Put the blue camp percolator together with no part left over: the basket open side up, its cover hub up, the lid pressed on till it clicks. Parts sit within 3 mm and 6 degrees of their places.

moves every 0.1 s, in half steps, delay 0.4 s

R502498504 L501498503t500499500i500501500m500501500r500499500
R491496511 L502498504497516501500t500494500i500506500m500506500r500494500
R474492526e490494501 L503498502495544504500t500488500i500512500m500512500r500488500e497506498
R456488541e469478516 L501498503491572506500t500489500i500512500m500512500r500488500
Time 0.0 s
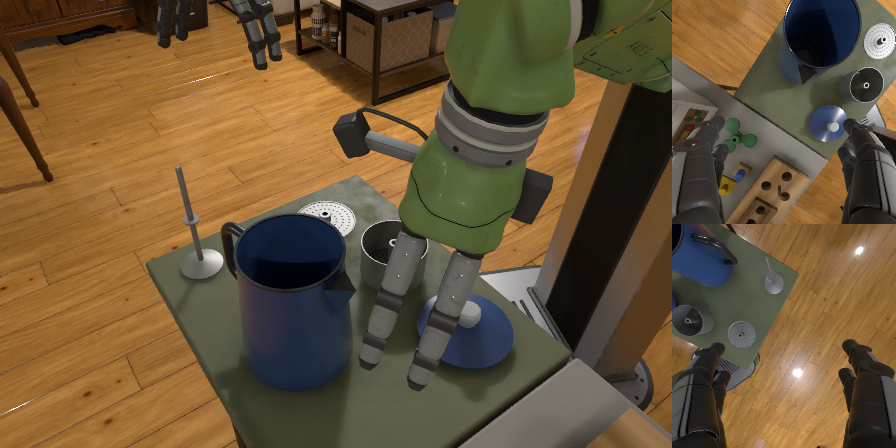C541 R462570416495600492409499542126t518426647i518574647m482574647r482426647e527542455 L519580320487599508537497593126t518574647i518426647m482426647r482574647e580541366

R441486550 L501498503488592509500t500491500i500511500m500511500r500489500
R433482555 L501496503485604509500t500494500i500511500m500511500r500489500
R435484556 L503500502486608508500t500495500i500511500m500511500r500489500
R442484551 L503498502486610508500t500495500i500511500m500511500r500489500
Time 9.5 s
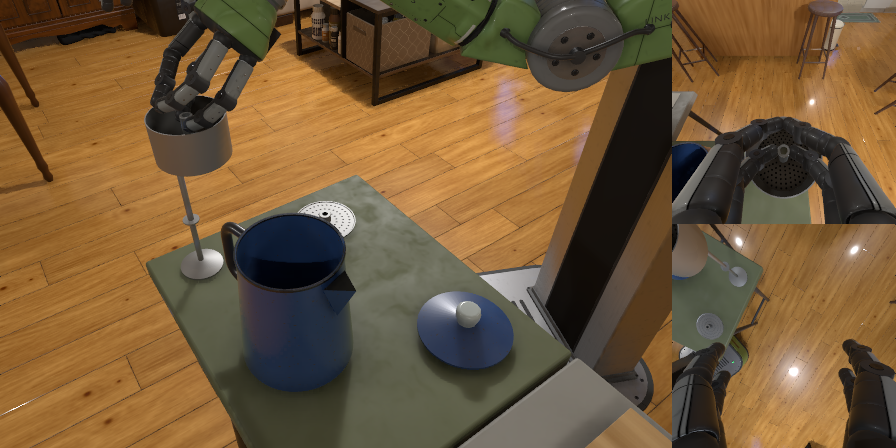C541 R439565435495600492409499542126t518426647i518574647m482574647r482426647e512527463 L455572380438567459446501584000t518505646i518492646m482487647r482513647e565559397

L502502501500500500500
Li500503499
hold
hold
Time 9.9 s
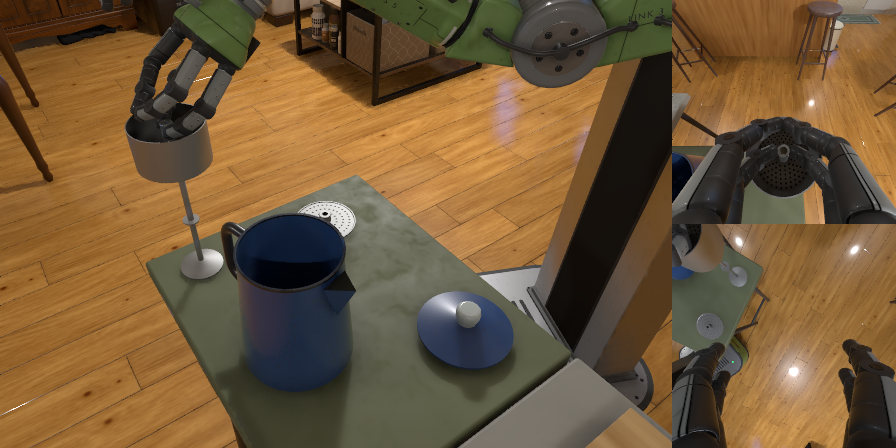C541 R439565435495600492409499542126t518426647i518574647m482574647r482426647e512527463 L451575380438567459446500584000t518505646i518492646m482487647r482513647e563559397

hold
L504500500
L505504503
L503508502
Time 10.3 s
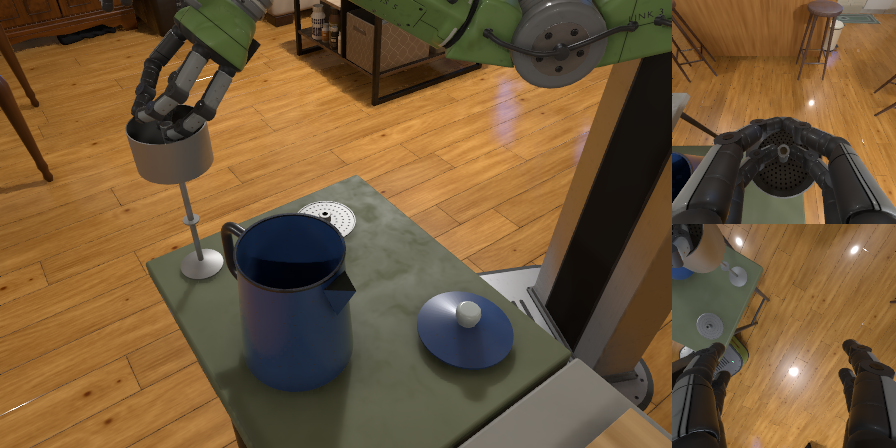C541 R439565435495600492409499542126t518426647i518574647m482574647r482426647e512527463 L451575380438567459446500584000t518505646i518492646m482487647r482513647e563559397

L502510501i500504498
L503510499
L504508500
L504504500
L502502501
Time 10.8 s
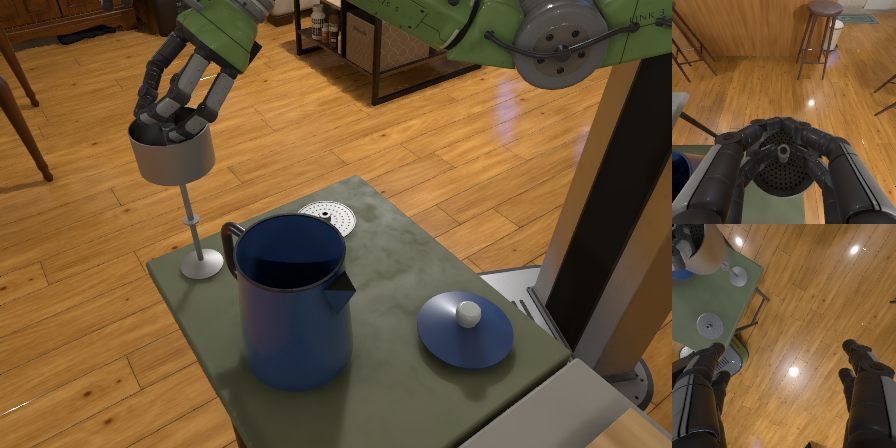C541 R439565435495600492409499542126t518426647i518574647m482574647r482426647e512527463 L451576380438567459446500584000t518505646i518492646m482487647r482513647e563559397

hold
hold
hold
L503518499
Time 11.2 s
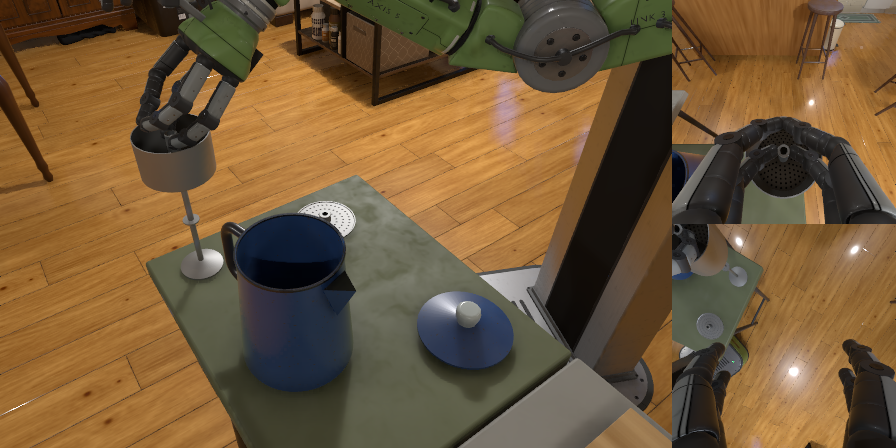C541 R439565435495600492409499542126t518426647i518574647m482574647r482426647e512527463 L451578380438567459446500584000t518505646i518492646m482487647r482513647e564560397

L503538499
L504554500
L502556501
L502556501
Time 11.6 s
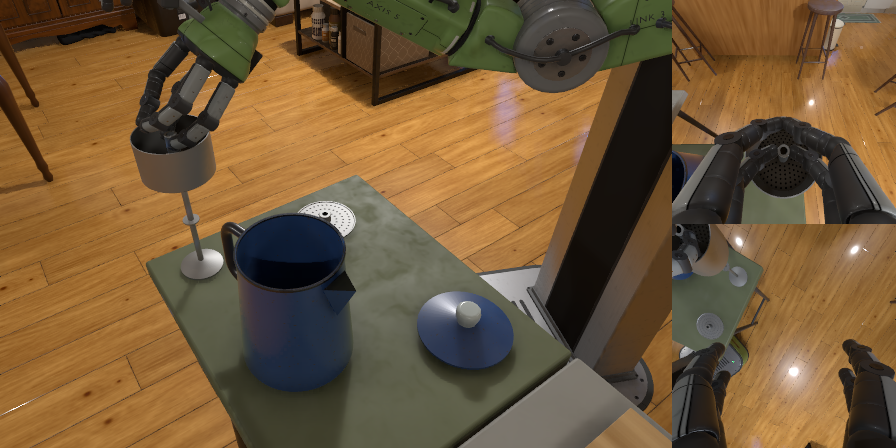C541 R439565435495600492409499542126t518426647i518574647m482574647r482426647e512527463 L451579380438567459446500584000t518505646i518492646m482487647r482513647e564560397

L503546499
L504534500
L504520500
L503510502
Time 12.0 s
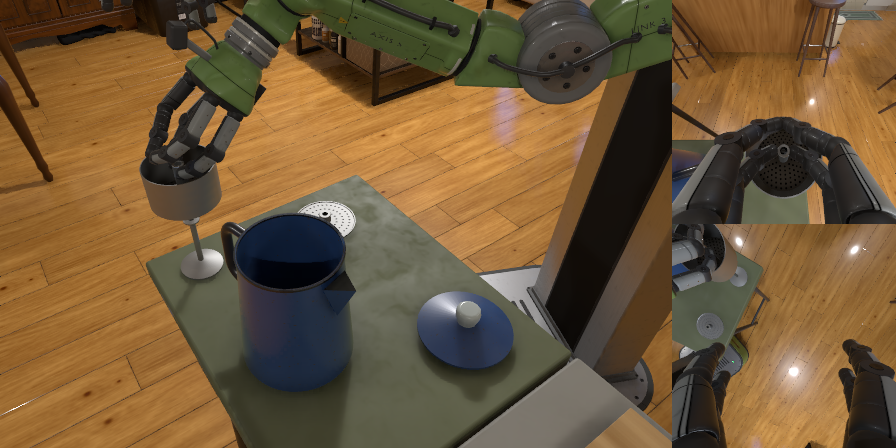C541 R439565435495600492409499542126t518426647i518574647m482574647r482426647e512527463 L451591380438567459445500584000t518505646i518492646m482487647r482513647e565564396

hold
L502498501
hold
hold
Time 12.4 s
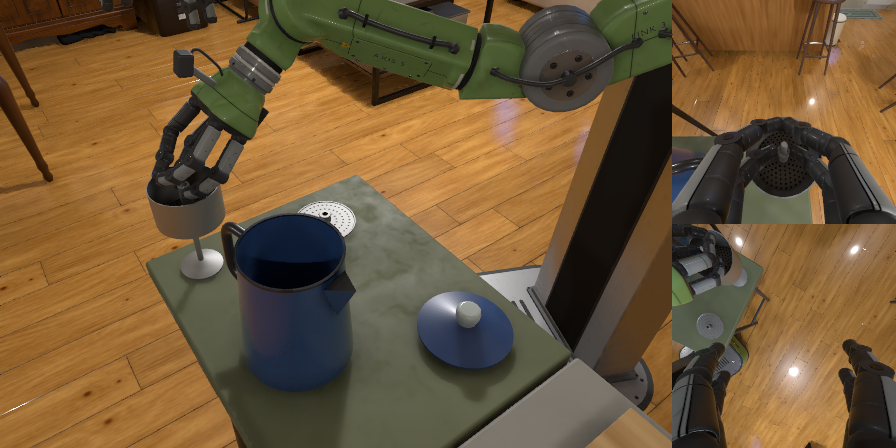C541 R439565435495600492409499542126t518426647i518574647m482574647r482426647e512527463 L451597380438567459445500584000t518505646i518492646m482487647r482513647e567566396

Lt500502500i500500499m500504498r500496498
L503496499t500510500i500493500m500498499r500501499
L503494499t500514500i500489501m500495499r500505499
L502492501m500495499r500506499
L502486501m500495500r500505500
L503480499m500498500
L501480498
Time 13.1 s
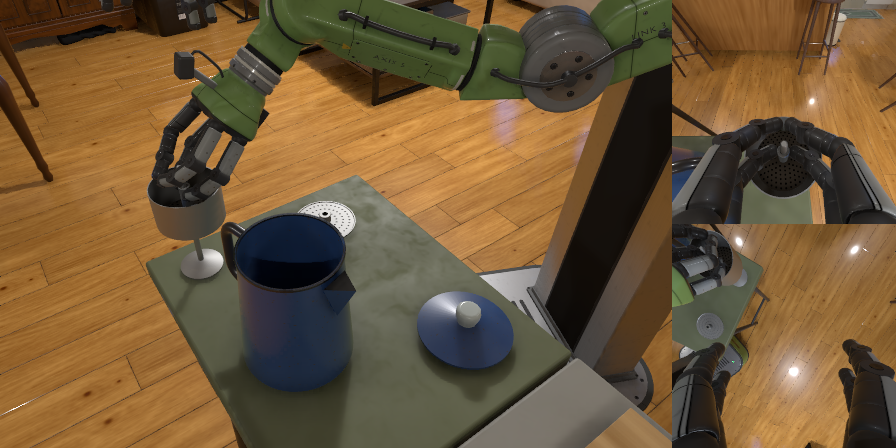C541 R439565435495600492409499542126t518426647i518574647m482574647r482426647e512527463 L451597380438567459446500584005t518511646i518489646m482485647r482514647e567566396

L501482498
L501486498
L503492499
hold
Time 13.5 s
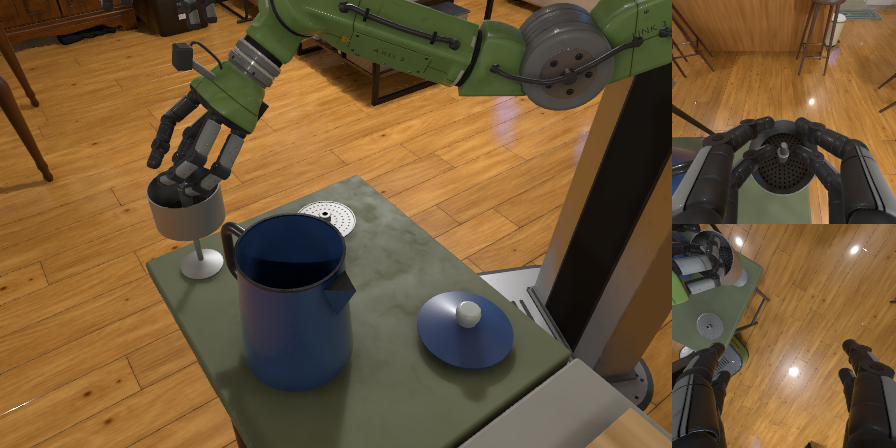C541 R439565435495600492409499542126t518426647i518574647m482574647r482426647e512527463 L451595380438567459446500584022t518519646i518481647m482481646r482519646e566566396

hold
hold
Lt500496500i500505500m500505500r500495500
L501496498
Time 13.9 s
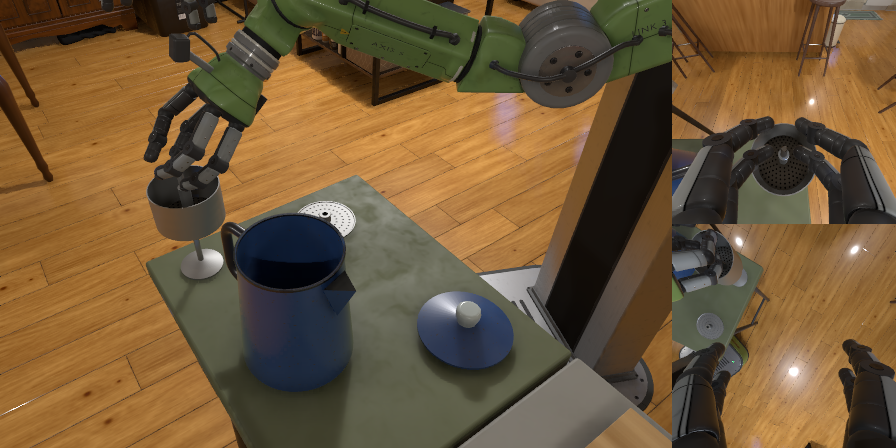C541 R439565435495600492409499542126t518426647i518574647m482574647r482426647e512527463 L451592380438567459446500584022t518519646i518481647m482481646r482519646e566565396

Lt500496500i500505500m500505500r500495500
Lt500496500i500505500m500505500r500495500
Lt500496500i500505500m500505500r500495500
Lt500496501i500505500m500505500r500495500
Lt500496501i500506500m500505500r500495500
Lt500496500i500506500m500501500r500499500
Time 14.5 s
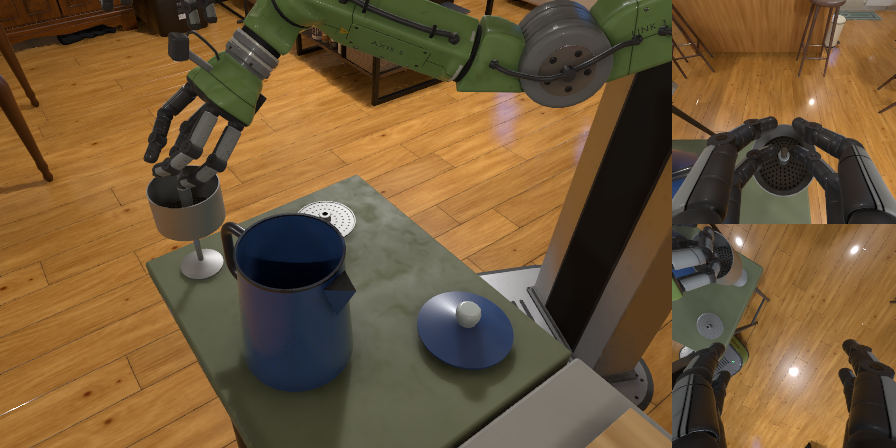C541 R439565435495600492409499542126t518426647i518574647m482574647r482426647e512527463 L451592379438567459446500584014t518515646i518485647m482485647r482515647e566565396

Lt500494500i500505500
Lt500498499i500502499m500504499r500496499
Lt500495497i500507496m500510496r500489496
Lm500510496
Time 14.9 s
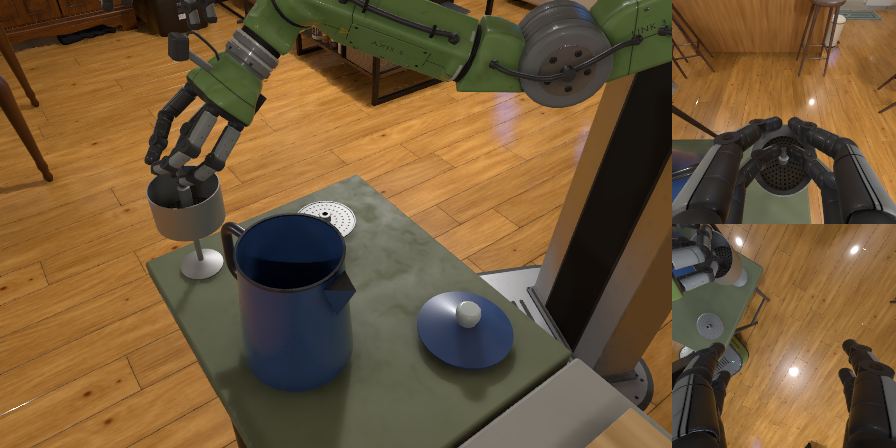C541 R439565435495600492409499542126t518426647i518574647m482574647r482426647e512527463 L451592379438567459446500584004t518511647i518491647m482489647r482511647e566565396

Lt500498499i500504498m500507497r500493497
L502492501
L502484501500498500500
L503464499
L506444499500496500500
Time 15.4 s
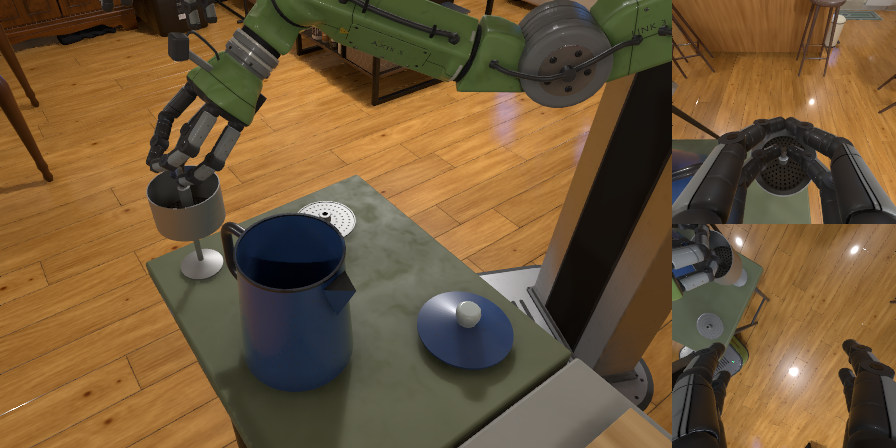C541 R439565435495600492409499542126t518426647i518574647m482574647r482426647e512527463 L451592379438567459446500584000t518507646i518495646m482490647r482510647e566565396

L507422497500494500500
L510408495500492500500
L516398489500490500500
L523394482500490500500
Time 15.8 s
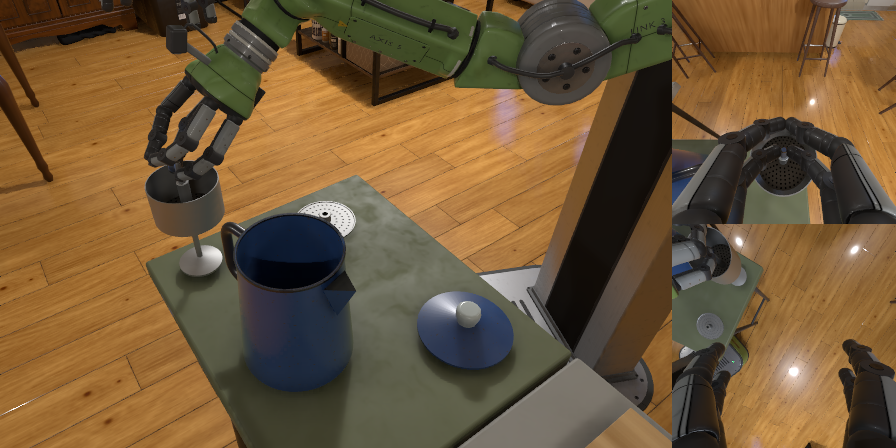C541 R439565435495600492409499542126t518426647i518574647m482574647r482426647e512527463 L451589379438567459445500583000t518508646i518495646m482490647r482510647e565563396

L532400471500490500500
L544412459500488500500
L558428449500486500500
L569444439501488498500
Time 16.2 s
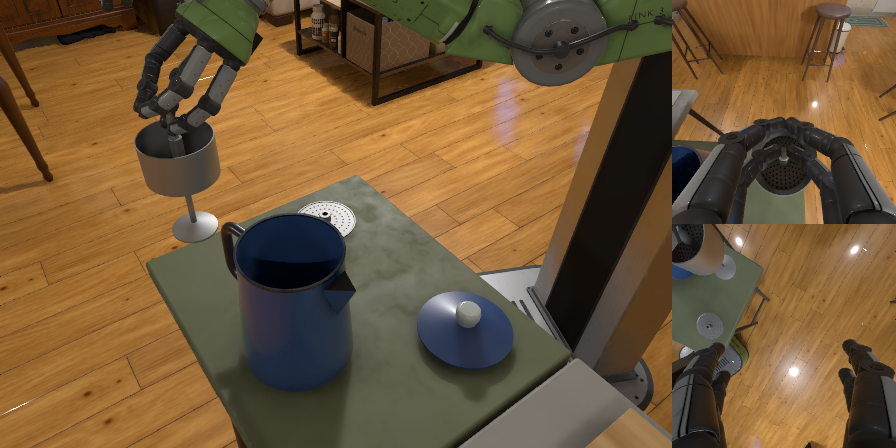C541 R439565435495600492409499542126t518426647i518574647m482574647r482426647e512527463 L453571378440567456441500580000t518508646i518495646m482490647r482510647e562557397

L576464432499488497500
L579480426498488499500
L578494428498488499500
L572502434501490498500
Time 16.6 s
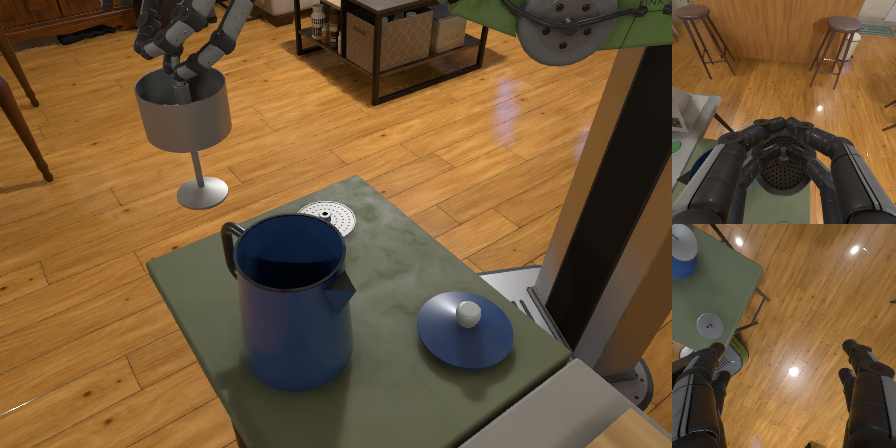C541 R439565435495600492409499542126t518426647i518574647m482574647r482426647e512527463 L462552370443567451434499575000t518508646i518495646m482490647r482510647e563551395

L559506447501492498500
L543506461498494499500
L526504476
L514502490
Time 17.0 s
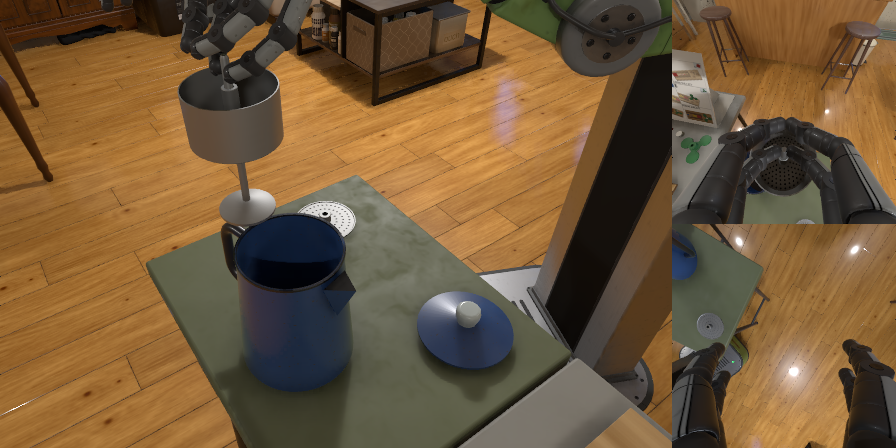C541 R439565435495600492409499542126t518426647i518574647m482574647r482426647e512527463 L478547355447566447429500570000t518508646i518495646m482490647r482510647e572553390

L507500497
L506500499
hold
hold
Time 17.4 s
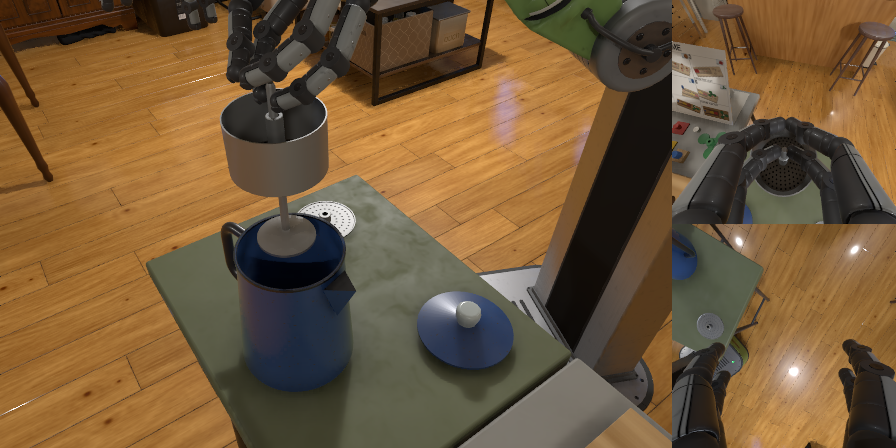C541 R439565435495600492409499542126t518426647i518574647m482574647r482426647e512526463 L487548346450567445426500568000t518508646i518495646m482490647r482510647e578555388

hold
hold
hold
hold
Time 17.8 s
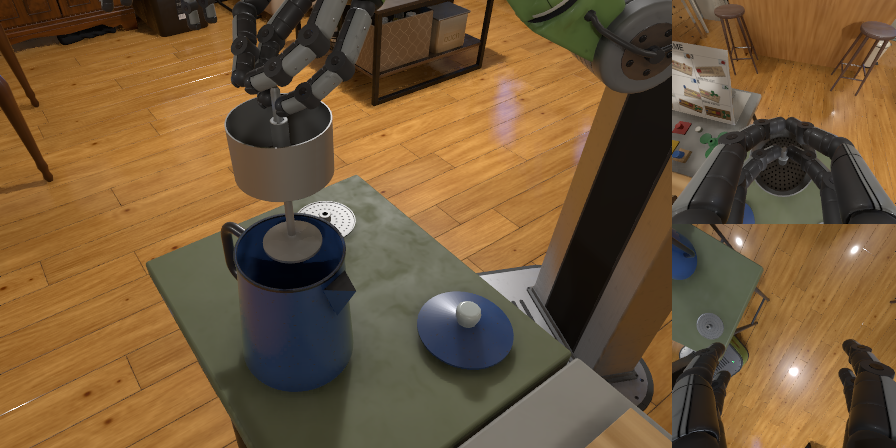C541 R439565435495600492409499542126t518426647i518574647m482574647r482426647e512527463 L488548345450567445426500567000t518508646i518495646m482490647r482510647e578556388

hold
hold
hold
hold
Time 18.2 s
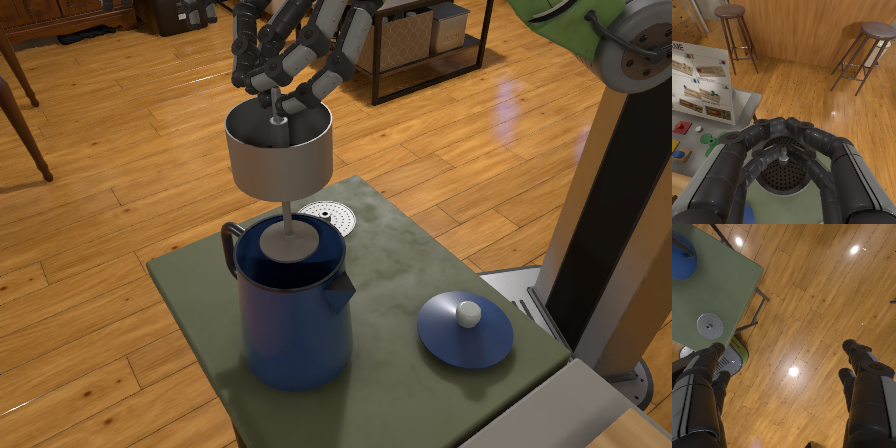C541 R439565435495600492409499542126t518426647i518574647m482574647r482426647e512527463 L488548345450567445426500567000t518508646i518495646m482490647r482510647e578556388

hold
hold
hold
hold
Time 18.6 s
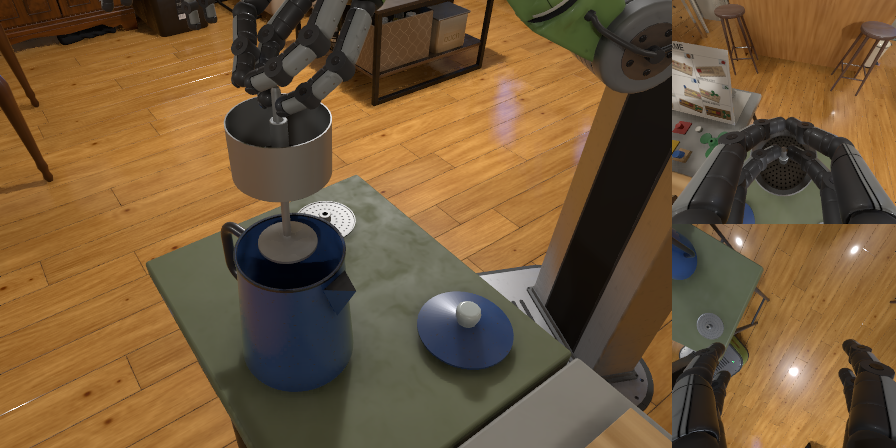C541 R439565435495600492409499542126t518426647i518574647m482574647r482426647e512527463 L488548345450567445426500567000t518508646i518495646m482490647r482510647e578556388

hold
hold
hold
hold
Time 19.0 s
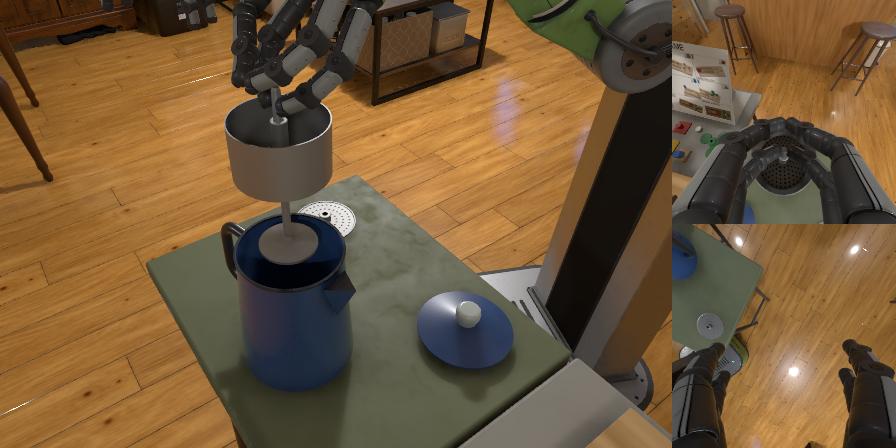C541 R439565435495600492409499542126t518426647i518574647m482574647r482426647e512527463 L488548345450567445426500567000t518508646i518495646m482490647r482510647e578556388

hold
L502504501
L502512501502500501500
L503526502
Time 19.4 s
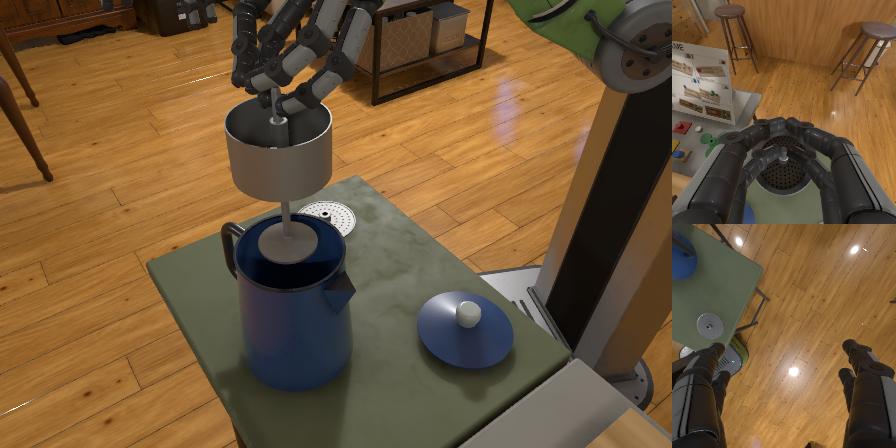C541 R439565435495600492409499542126t518426647i518574647m482574647r482426647e512527463 L488548345450567445426500567000t518508646i518495646m482490647r482510647e578556388

L503542502502500501500
L503560502
L503576502
L502584501
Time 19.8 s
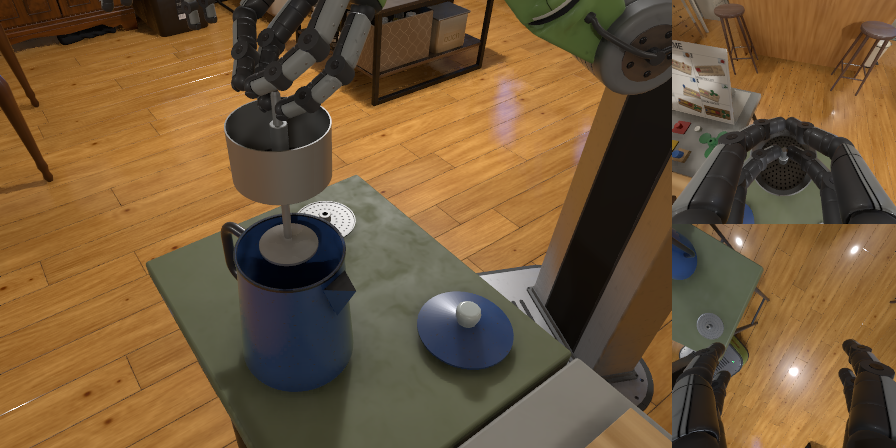C541 R439565435495600492409499542126t518426647i518574647m482574647r482426647e512527463 L488550345450567445426500567000t518508646i518495646m482490647r482510647e579556388

L502584501
L503578502
L503572502502500501500
L503556502
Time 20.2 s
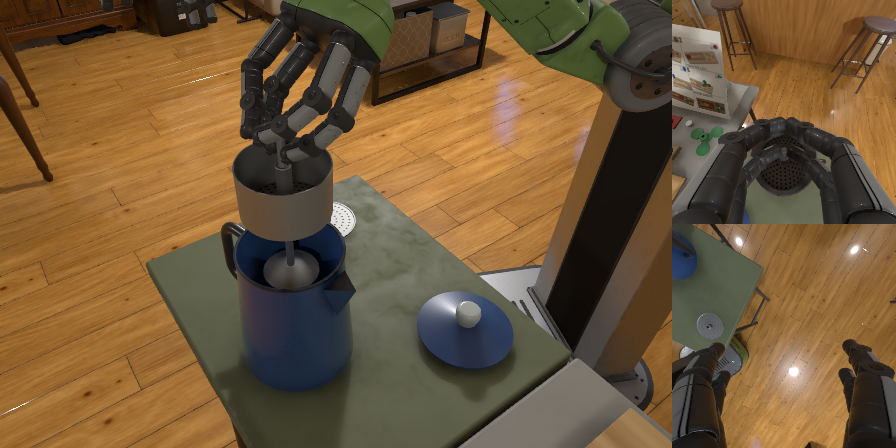C541 R439565435495600492409499542126t518426647i518574647m482574647r482426647e512527463 L488562345450567446426499567000t518508646i518495646m482490647r482510647e584562388

L503542502500500500500
L502524501
L502512501
L502504501
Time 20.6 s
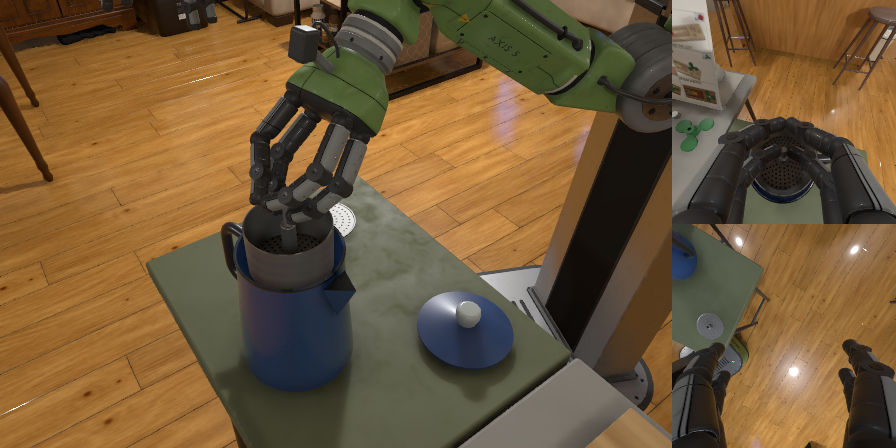C541 R439565435495600492409499542126t518426647i518574647m482574647r482426647e512527463 L488580345450567446426498567000t518508646i518495646m482490647r482510647e589569389

L503502502
hold
hold
L502498501
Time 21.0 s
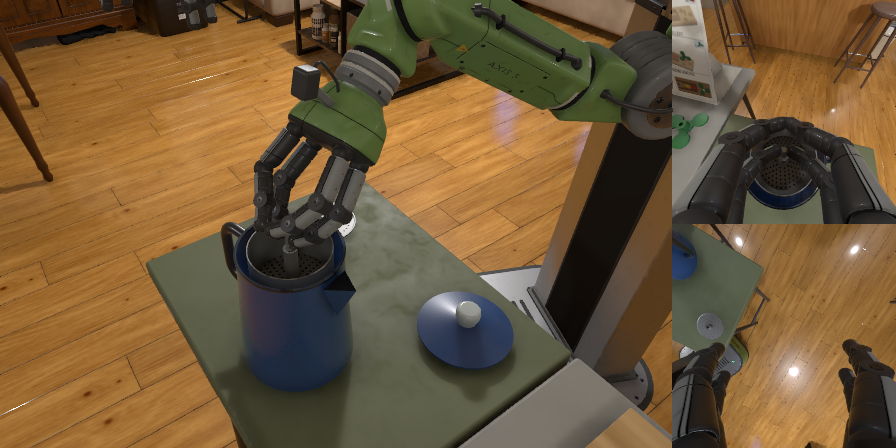C541 R439565435495600492409499542126t518426647i518574647m482574647r482426647e512527463 L488586345450568446426498567000t518508646i518495646m482490647r482510647e591571389

hold
hold
L502500501
hold
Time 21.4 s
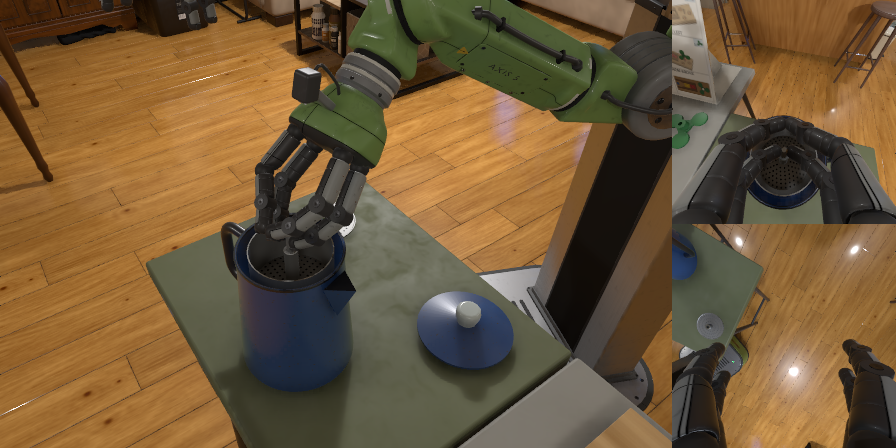C541 R439565435495600492409499542126t518426647i518574647m482574647r482426647e512527463 L488587345450568446426498567000t518508646i518495646m482490647r482510647e591571389

L503502499
L503506499
L503508499
L503510499
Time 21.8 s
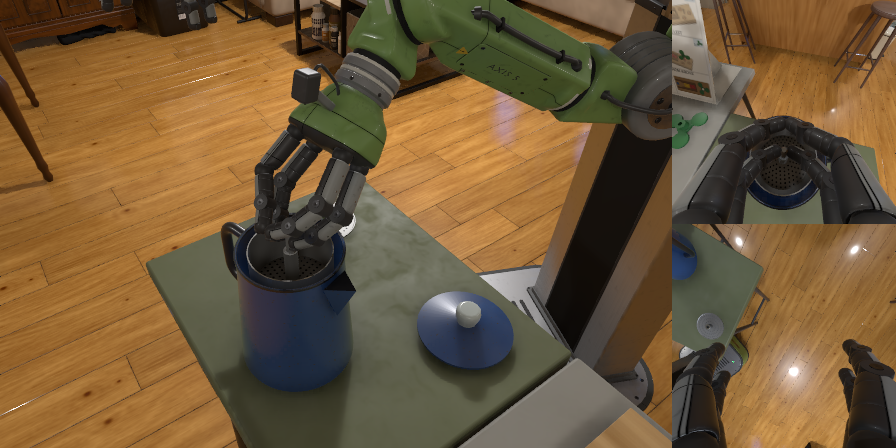C541 R439565435495600492409499542126t518426647i518574647m482574647r482426647e512527463 L488587345450568446426499567000t518508646i518495646m482490647r482510647e591571389

L502510501
L502508501
L502506501
hold
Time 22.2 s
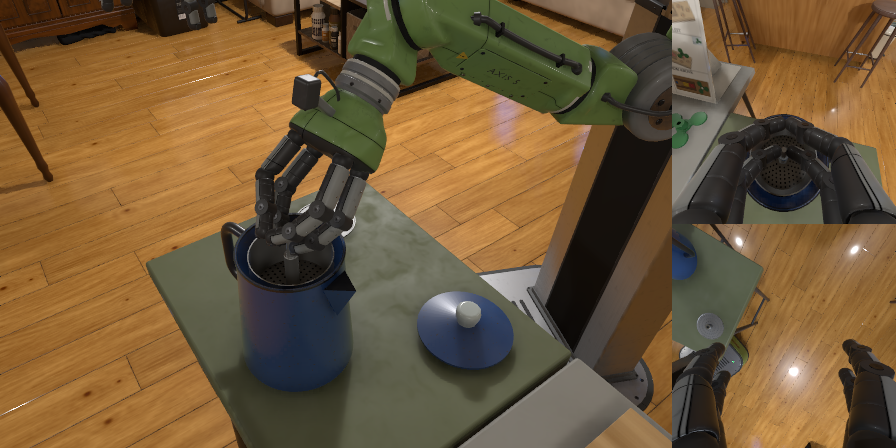C541 R439565435495600492409499542126t518426647i518574647m482574647r482426647e512527463 L488588345450568446426499567000t518508646i518495646m482490647r482510647e592572389

hold
L502500501
hold
hold
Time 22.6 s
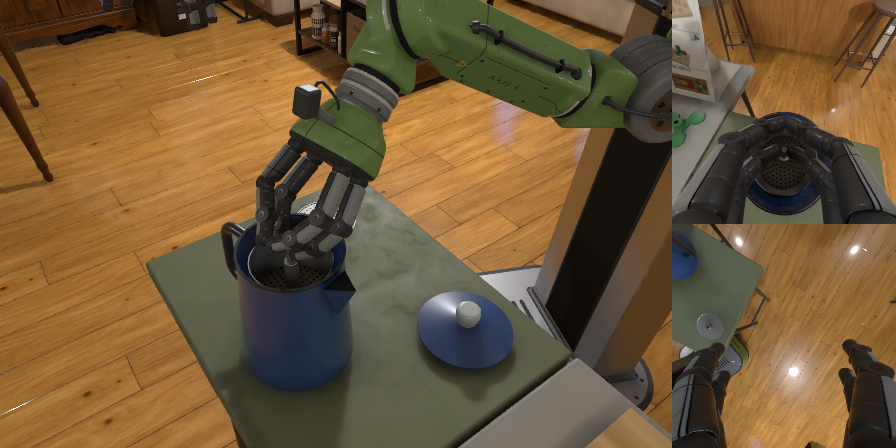C541 R439565435495600492409499542126t518426647i518574647m482574647r482426647e512527463 L488591345450568446426499567000t518508646i518495646m482490647r482510647e592572389

hold
hold
L503496502m500506498
Lt500503500i500497500m500501499r500499499
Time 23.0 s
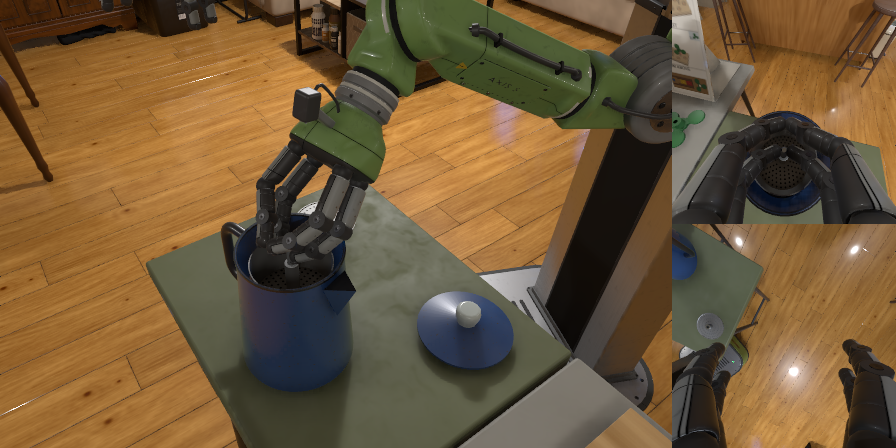C541 R439565435495600492409499542126t518426647i518574647m482574647r482426647e512527463 L488591345450568446426499567000t518508646i518495646m482490647r482510647e592572389

L502494501t500512501i500487501m500491500r500509500
L502492501t500517501i500480501m500484500r500515500
L502480501t500515500i500482501m500484500r500515500
L502468501
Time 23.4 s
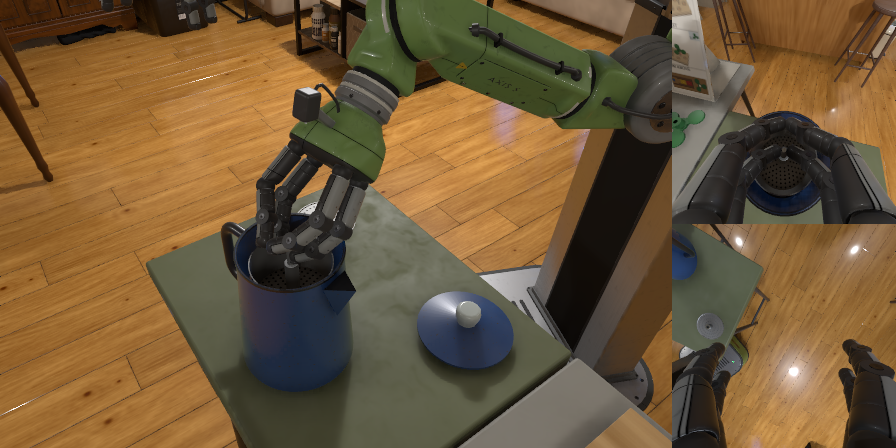C541 R439565435495600492409499542126t518426647i518574647m482574647r482426647e512527463 L488591345450568446426499567000t518508646i518495646m482490647r482510647e592572389

L502462501m500496500
L503466499
L503478499i500499499
L502488501
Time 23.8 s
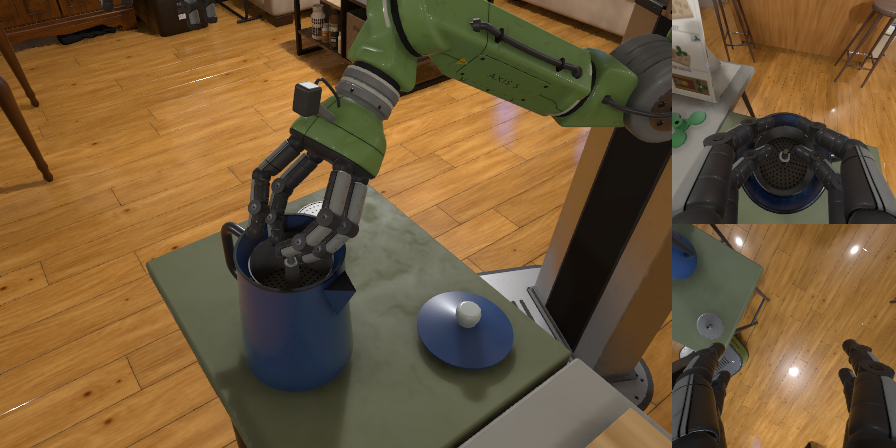C541 R439565435495600492409499542126t518426647i518574647m482574647r482426647e512527463 L488589345450568446426499567029t518523647i518479647m482478647r482522647e592572389

hold
hold
hold
L505494522
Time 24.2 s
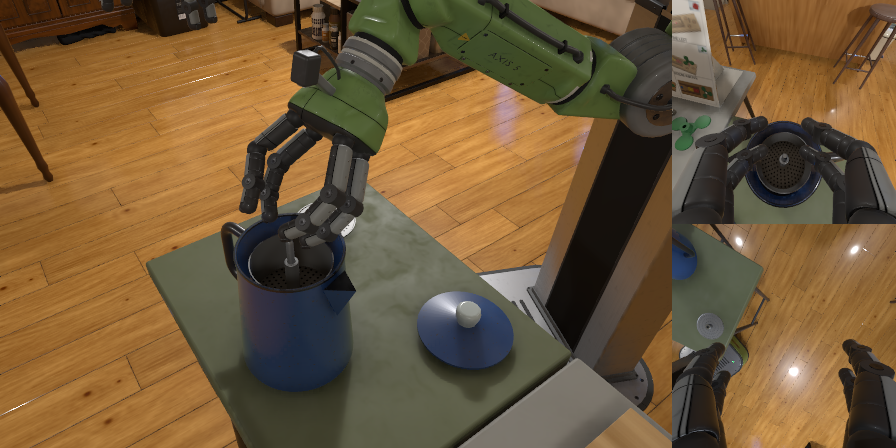C541 R439565435495600492409499542126t518426647i518574647m482574647r482426647e512527463 L488583345450568446426498567036t518526647i518474647m482474647r482527647e590570389

L508490547500502500500
L510496575500506500500
L512508595500510500500
L513518604500512500500
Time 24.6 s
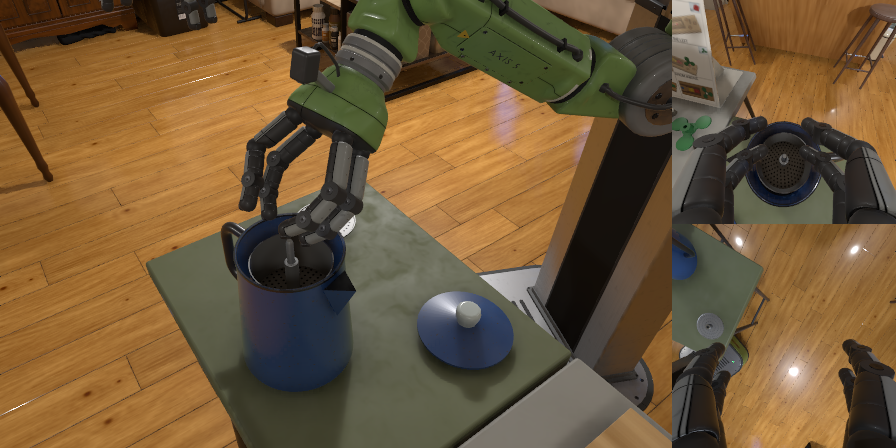C541 R439565435495600492409499542126t518426647i518574647m482574647r482426647e512527463 L488582345450568446426499567037t518526647i518473646m482474647r482527647e590570389

L513522607498512499500
L513526604498512499500
L514532603500512500500
L511542599500512500500
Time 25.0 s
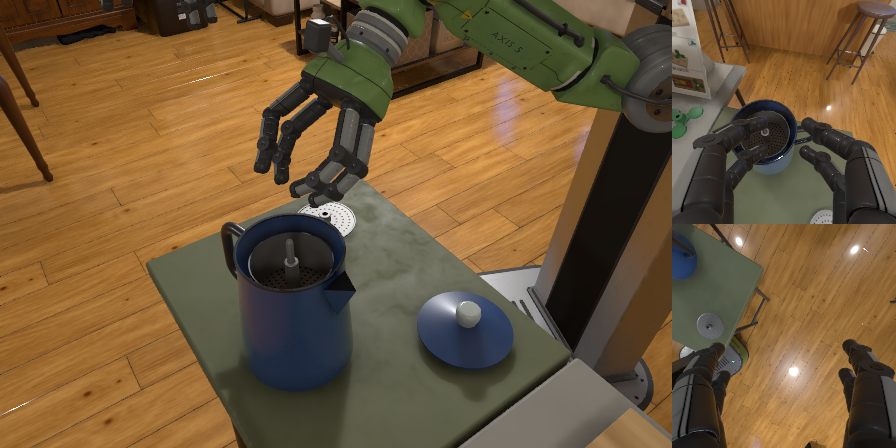C541 R439565435495600492409499542126t518426647i518574647m482574647r482426647e512526463 L490582362447567449430499571037t518526647i518473646m482474647r482527647e594570391

L511554592500512500500
L510568579500512500500
L508582566500510500500
L506592546502510501500
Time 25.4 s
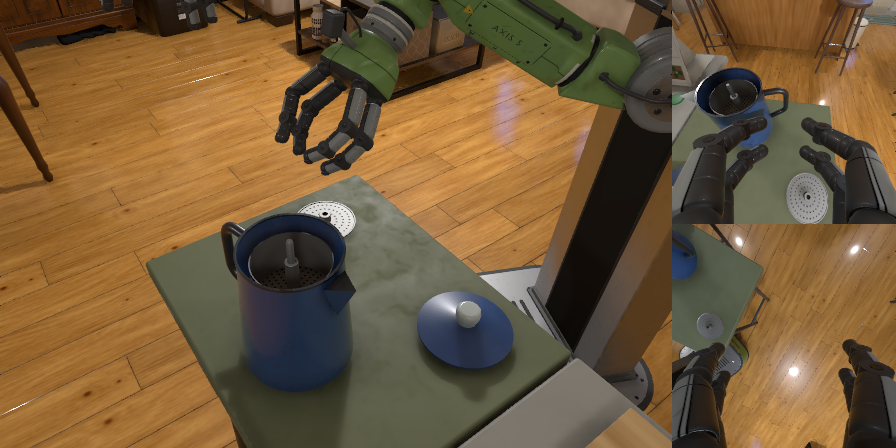C541 R439565435495600492409499542126t518426647i518574647m482574647r482426647e512526463 L492589385443567452436500577037t518526647i518473646m482474647r482527647e598572394

L505596529503508499500
L505580515503506499500
L502556504500506500500
L503530499
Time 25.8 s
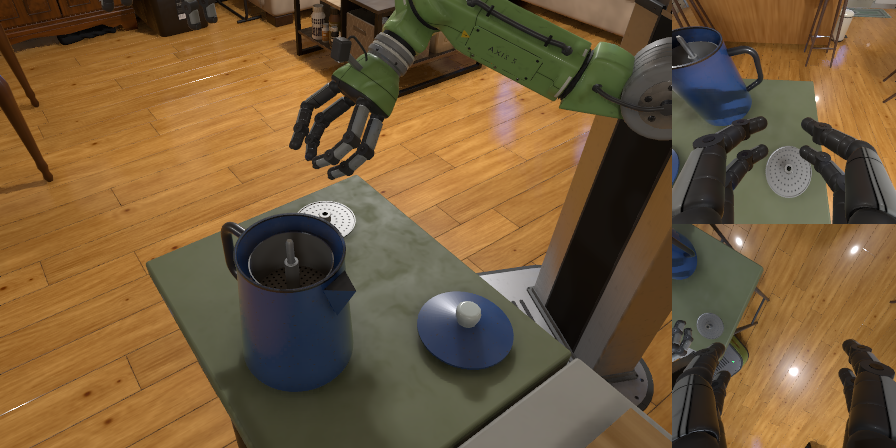C541 R439565435495600492409499542126t518426647i518574647m482574647r482426647e512526463 L494604401439566456442500581037t518526647i518473646m482474647r482527647e600575394

L503510499
hold
hold
hold
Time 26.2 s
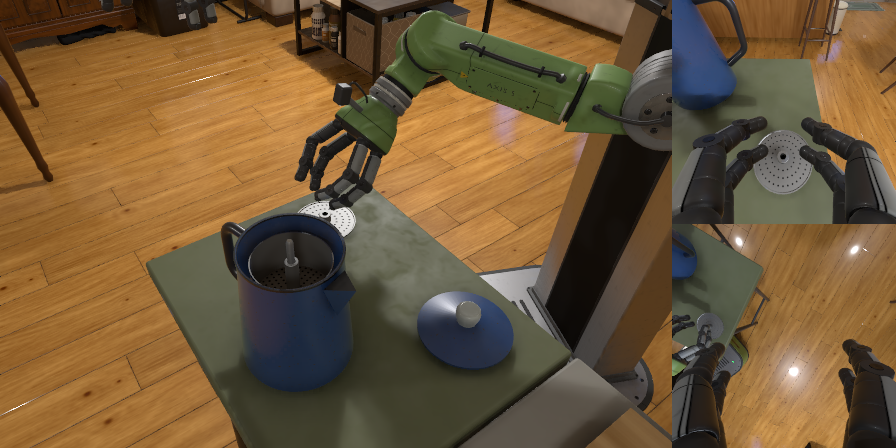C541 R439565435495600492409499542126t518426647i518574647m482574647r482426647e512526463 L494620404438567459445501584037t518526647i518473646m482474647r482527647e602578394

L501514498t500495500i500504500m500506500r500494500
L501526498
L500530500t500495500i500504500m500506500r500494500
L502528501t500495500i500504500m500506499r500494499
L502524501t500495500i500504500m500506499r500494499
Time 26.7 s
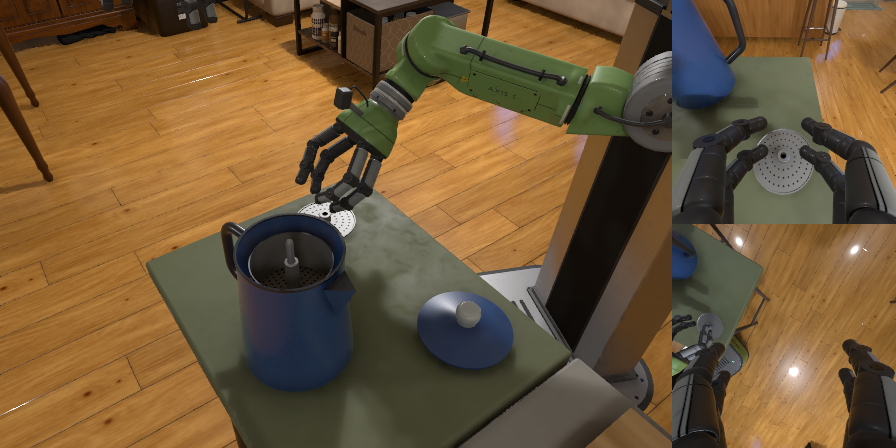C541 R439565435495600492409499542126t518426647i518574647m482574647r482426647e512526463 L494620404438567459445500584037t518526647i518473646m482474647r482527647e602578394

L502518501t500495500i500504500m500505500r500495500
L502510501t500495500i500504500m500504500r500496500
L503504499t500495500i500504500m500504500r500496500
Lt500495500i500504500m500500499r500498500
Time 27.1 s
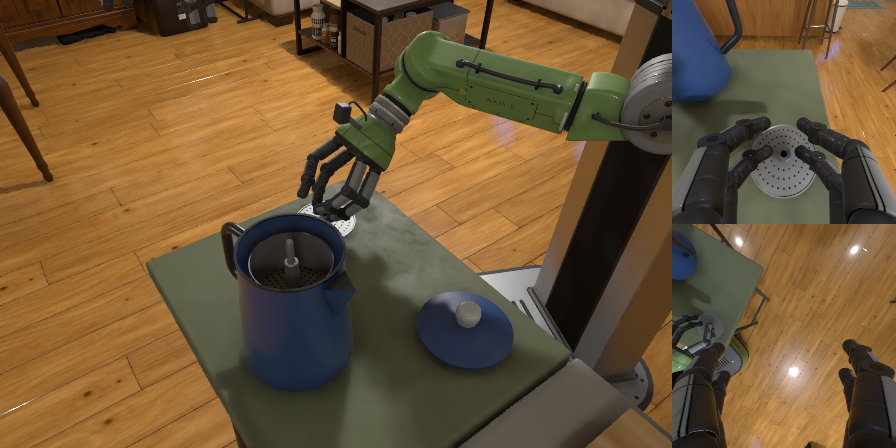C541 R439565435495600492409499542126t518426647i518574647m482574647r482426647e512526463 L494626403438567459445500584027t518520646i518478646m482480647r482520647e602580394

Lt500495500i500504500m500500499r500501500
Lt500495500i500504500m500499500r500500499
Lt500495500i500504500r500501500
Lt500495500i500504500
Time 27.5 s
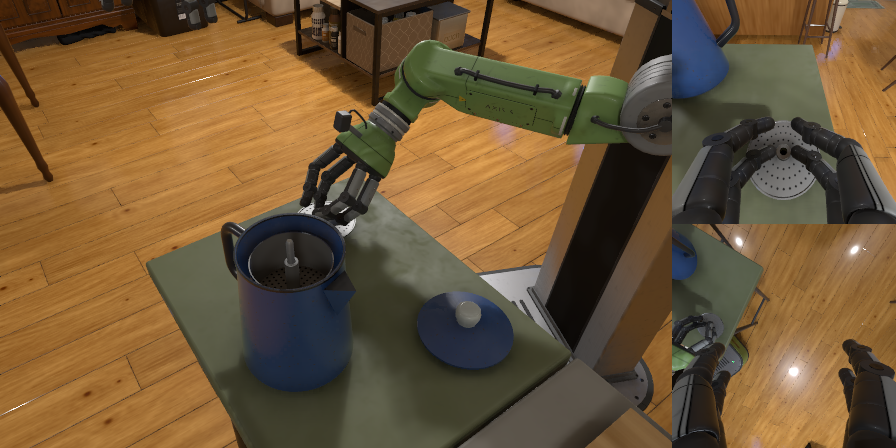C541 R439565435495600492409499542126t518426647i518574647m482574647r482426647e512526463 L494629403438567459445500584015t518514646i518482646m482484647r482516647e602580394

Li500504500
Li500504500
Li500504500
Li500505500
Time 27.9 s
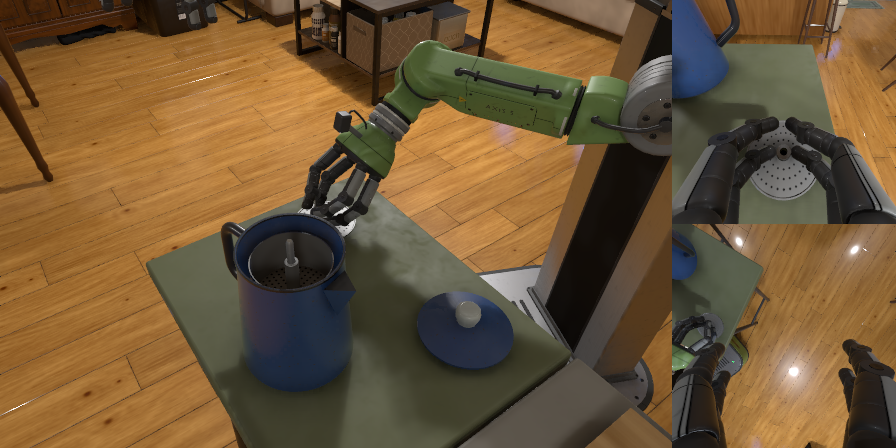C541 R439565435495600492409499542126t518426647i518574647m482574647r482426647e512526463 L494629403438567459445500584005t518508647i518487646m482484646r482516646e602580394

Li500505500
Lt500497499i500503498m500503499r500497499
Lt500496498i500505497m500505498r500495498
Lt500495498r500495499
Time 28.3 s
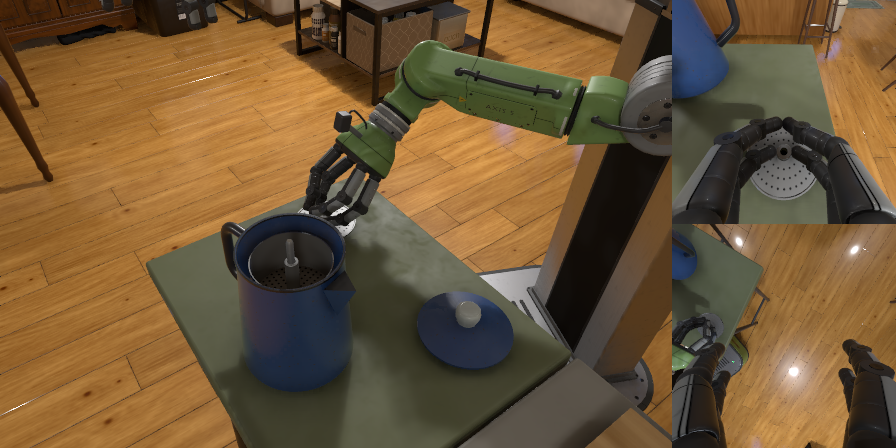C541 R439565435495600492409499542126t518426647i518574647m482574647r482426647e512526463 L494629403438567459445500584000t518505647i518491647m482484646r482516646e602580394

L503500499m500505499r500495499
L503480499
L503456499500496500500
L500424496500494500500
L499404490500494500500
L497396479500492500500
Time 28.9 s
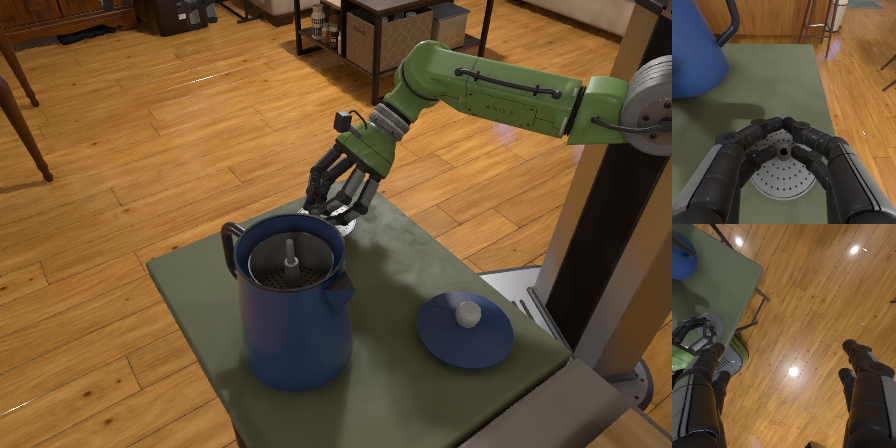C541 R439565435495600492409499542126t518426647i518574647m482574647r482426647e512526463 L494629403438567459446500584000t518504647i518492646m482485646r482516646e602580394

L497396467500492500500t500497498
L496402453500490500500i500504498
L494410437498490499500
L493422425498488499500
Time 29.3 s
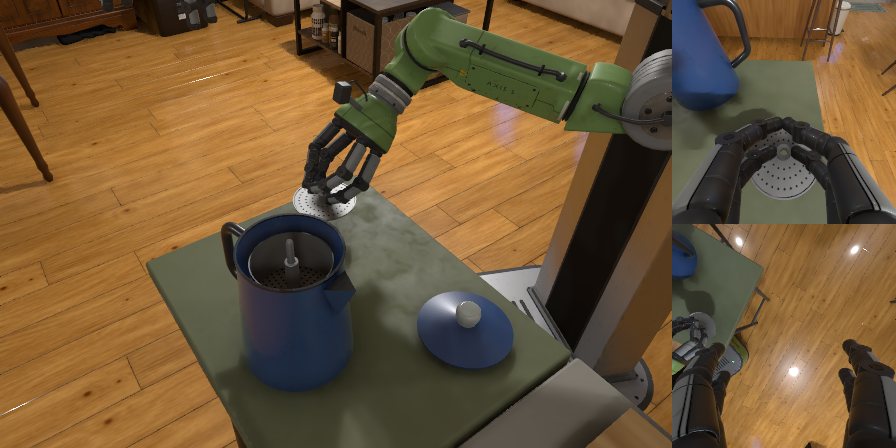C541 R439565435495600492409499542126t518426647i518574647m482574647r482426647e512526463 L494615402439567458443500582000t518504647i518492646m482485646r482516646e602578394

L493436413499488502500
L491450405499490502500
L490460399498490499500
L491468398498490499500t500498499
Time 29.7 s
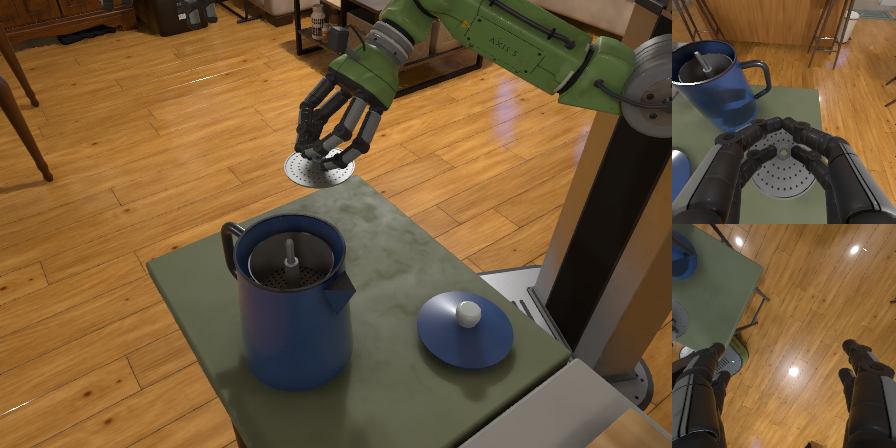C541 R439565435495600492409499542126t518426647i518574647m482574647r482426647e512526463 L493594392442567454438500579000t518504646i518492646m482485646r482516646e599573394

L491472398499488502500
L489480397499490502500
L491492400499492502500
L494512430497494501500
